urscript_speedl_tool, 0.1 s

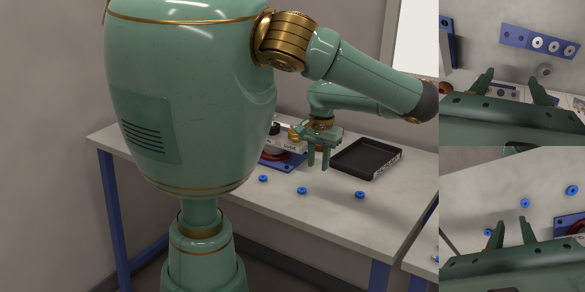R 261 687 1203, 0 100 0, -79 0 61, 32. L -56 675 1626, 0 100 -1, -79 0 61, 72. Base. Camera 798, -1 46 89, 100 3 0

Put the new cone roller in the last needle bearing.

speedl(in_tool([0.000, 0.000, 0.000, 0.00, 0.00, 0.00]), a=5) # right
rq_move(182) # right
speedl(in_tool([-0.011, 0.201, 0.114, 0.00, 0.00, 0.00]), a=5) # left
rq_move(87) # left
set_base([0.000, 0.000, 0.00])
